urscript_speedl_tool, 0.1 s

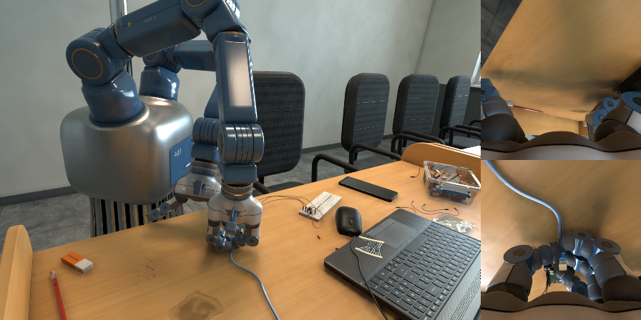R 5 368 500, -2 100 5, -99 -2 14, 1, tips 0 -10 107, 16 10 108, -14 16 111. L -87 371 557, -13 88 -46, 99 11 -7, 115, tips 0 92 99, 15 -91 103, -15 -91 103. Camera 386, 2 35 94, 100 -6 0

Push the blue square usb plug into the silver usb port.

speedl(in_tool([-0.009, -0.001, 0.005, -0.13, -0.01, 0.05]), a=5) # right
rq_move(254) # right
set_thumb([0.000, 0.000, 0.000]) # right
set_index([0.000, 0.000, 0.000]) # right
set_middle([0.000, 0.000, 0.000]) # right
speedl(in_tool([-0.005, -0.001, 0.012, 0.00, 0.00, 0.00]), a=5) # left
rq_move(0) # left
set_thumb([0.000, 0.000, 0.000]) # left
set_index([0.000, 0.000, 0.000]) # left
set_middle([0.000, 0.000, 0.000]) # left
